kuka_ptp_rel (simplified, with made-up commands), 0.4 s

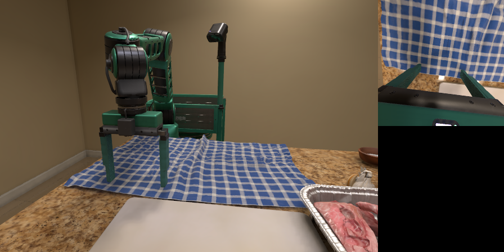R joints -17 39 -15 67 -32 72 35, 954 93 943, 0 0 -100, -2 100 0, 128. Camera 1426 323 1207, -95 -20 -25, -20 98 0

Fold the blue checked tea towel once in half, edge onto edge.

PTP_REL {A1 0.45, A2 -0.43, A3 0.84, A4 -0.54, A5 0.00, A6 1.02, A7 0.32}
GRIP(88.0)
